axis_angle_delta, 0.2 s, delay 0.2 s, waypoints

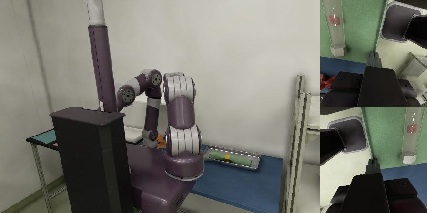R 296 -39 845, 1 0 -100, 100 0 1, 2. L 296 104 845, 0 0 -100, -100 -1 0, 2. Base. Camera -503 -461 1480, 82 51 -27, 51 -86 -6

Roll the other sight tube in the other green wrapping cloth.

right position: 0.0 0.0 0.2; rotation: 0.10 0.64 -0.76 0.6; gripper: 0.2
left position: 0.1 0.0 0.2; rotation: -0.93 0.29 0.24 0.4; gripper: 0.2
base: 0.0 0.0 0.0
